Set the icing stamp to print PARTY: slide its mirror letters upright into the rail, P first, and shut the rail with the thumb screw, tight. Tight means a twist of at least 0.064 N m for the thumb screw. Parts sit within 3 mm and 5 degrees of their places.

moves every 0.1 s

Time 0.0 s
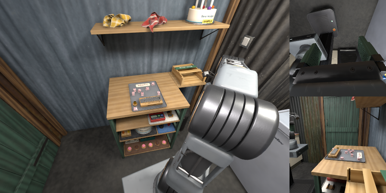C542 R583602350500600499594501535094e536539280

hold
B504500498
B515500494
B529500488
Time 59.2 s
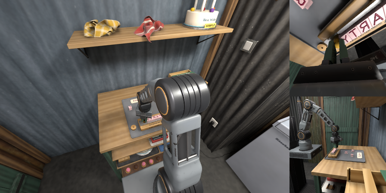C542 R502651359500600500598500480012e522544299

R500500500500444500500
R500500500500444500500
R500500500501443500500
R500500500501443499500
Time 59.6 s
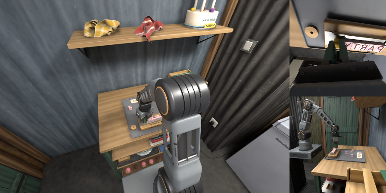C542 R502651359499600500572500569012e522544299

R500500500500444499500
R500500500500444499500
R500500501500444500500
R500500500500443500500
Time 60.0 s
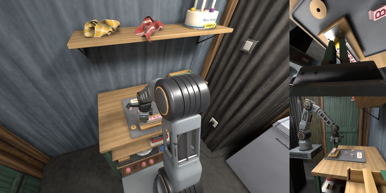C542 R502651359500600500506500600012e522544299

R500500500500443500500
R500500500501443500500
R500500500501443499500
R500500500500444499500
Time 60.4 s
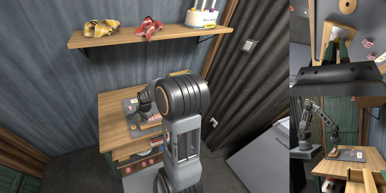C542 R502651359500600500428500570012e522544299

R500500500500445500500
R501501500500450500500
R501501500500458500500
R500502500500476500500
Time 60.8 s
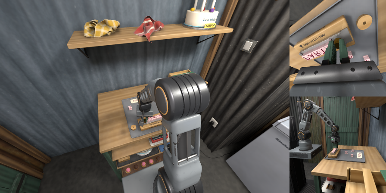C542 R502652359500600500400500498012e522544299

R500503500500496500500
R500503500500523500500
R500503500500546500500
R500503500500556500500
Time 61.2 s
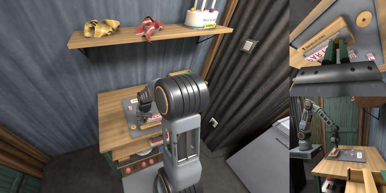C542 R502652359500600500400500509012e522544300

R500503500500558501500
R499503500500558501500
R499503500499558500500
R499503500499558500500
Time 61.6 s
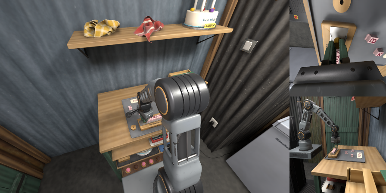C542 R502652359500600500450500587012e522544300

R499503500500559501500
R500503500500559501500
R500503500500558501500
R500503500500558500500
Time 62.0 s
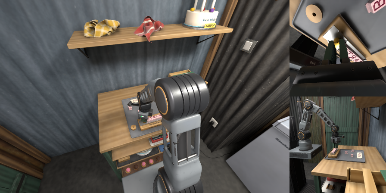C542 R502652359500600500534500594012e522544300

R499503500500558500500
R499503500500559501500
R500503501500558501500
R500503501499558500500
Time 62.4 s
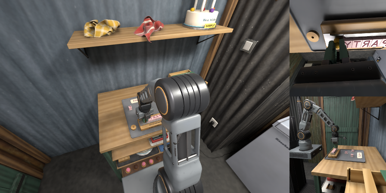C542 R502652359500600500594500535012e522544300

R500503500499558500500
R500503500500559501500
R500503500500558501500
R500503500500558500500
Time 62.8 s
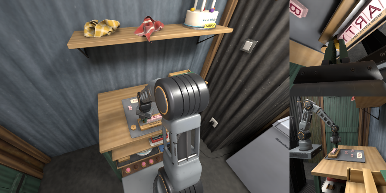C542 R502652359500600500587500451012e522544300

R499503500500558500500
R499503499500559501500
R499503500500558501500
R500503500500558500500
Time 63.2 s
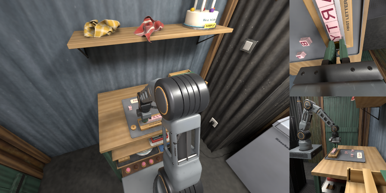C542 R502652359500600500519500402012e522544300

R500503500500559500500
R499503500500559501500
R499503500500557501500
R500503501500551501500
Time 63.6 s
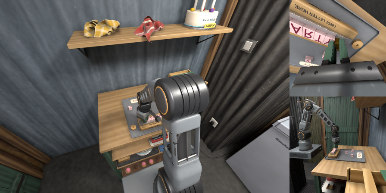C542 R502652359500600500446500416012e522544300

R500503501500543500500
R500503501500526500500
hold
hold
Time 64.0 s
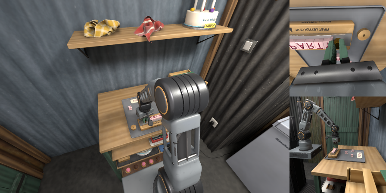C542 R502652359500600500412500452012e522544300

hold
R500500500500498500500
R500499500500492500500
R500498500500473500500
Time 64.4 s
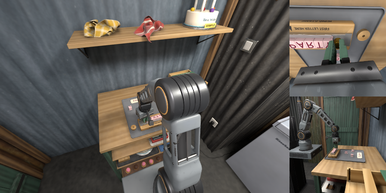C542 R502652359500600500414500449012e522544299

R500499500500454500500
R500500500500446500500
R500500500501443500500
R500500500501443500500
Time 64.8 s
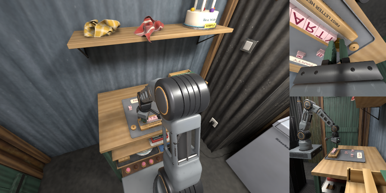C542 R502651359500600500476500403012e522544299

R500500500500444499500
R500500500500444499500
R500500500500443500500
R500500500500443500500
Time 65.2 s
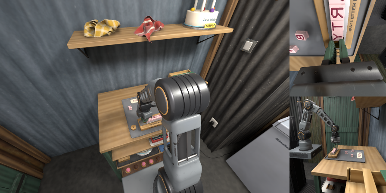C542 R502651359500600500558500418012e522544299

R500500500500444499500
R500500500500444499500
R500500500500443500500
R500500500500443500500
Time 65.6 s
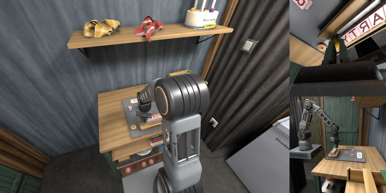C542 R502651359500600500598500479012e522544299

R500500500500444500500
R500500500500444500500
R500500500501444500500
R500500500501443500500
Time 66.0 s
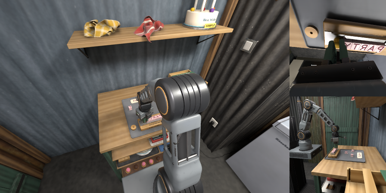C542 R502651359500600500580500560012e522544299

R500500500500443499500
R500500500500443499500
R500500500500444500500
R500500500500444500500
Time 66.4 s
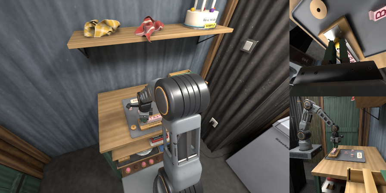C542 R502651359500600500495500600012e522544299

R500500500501444499500
R500500500501443499500
R500500500500443500500
R500500501500444500500
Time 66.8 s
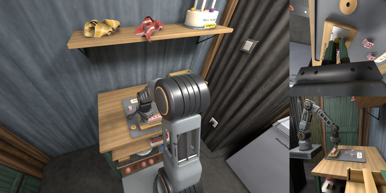C542 R502651359500600500421500561012e522544299

R500500500500445500500
R500501500500450499500
R500502500500459500500
R500502500500476500500
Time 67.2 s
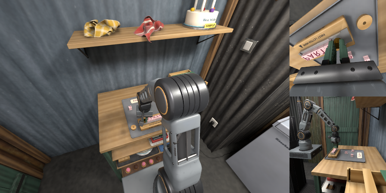C542 R502652359500600500400500491012e522544300

R501502500500496500500
R500503500500523500500
R500503500500546500500
R500503500500556500500
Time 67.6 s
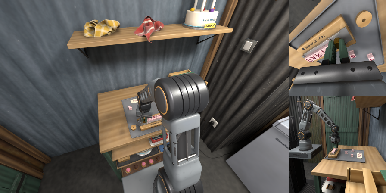C542 R502652359500600500402500518012e522544300

R500503500500558501500
R500503500500558501500
R500503500499558501500
R500503499499559500500
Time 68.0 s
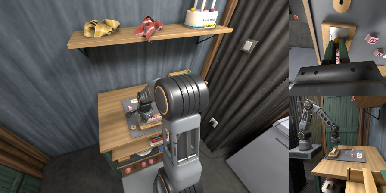C542 R502652359500600500441500581012e522544300

R500503500500559500500
R499503500500558501500
R499503500500558501500
R499503500500558500500
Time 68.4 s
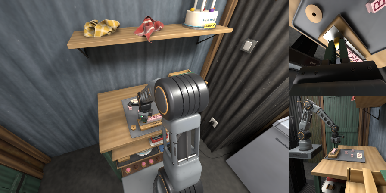C542 R502652359500600500534500594012e522544300

R499503500500558500500
R500503500500558501500
R500503501500558501500
R500503501500559501500
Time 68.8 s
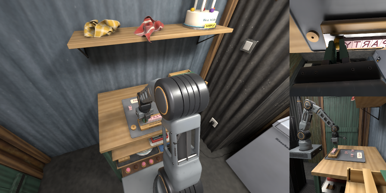C542 R502652359500600500594500535012e522544300

R500503500500558500500
R500503500499558500500
R500503500499558501500
R500503500500559501500
